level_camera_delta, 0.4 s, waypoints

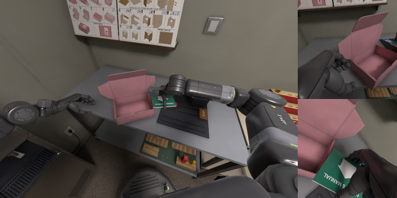R 90 450 416, 1 100 -1, -11 1 99, 95, tips 15 -10 124, 21 100 125, 4 101 125, -13 101 121, -27 92 108. L -297 410 320, 57 81 12, -4 17 -98, 41, tips 15 -19 124, 21 -75 125, 4 -75 125, -13 -75 121, -28 -77 109. Base. Head -12 44. Camera 1381, 1 73 68, 100 -1 0

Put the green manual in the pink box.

R408502514500482500485t499524503i500486502m500493500r500497501l499503499 L500500500500500500501t500500500i500500500m500500500r500500500l500500500 B500500500
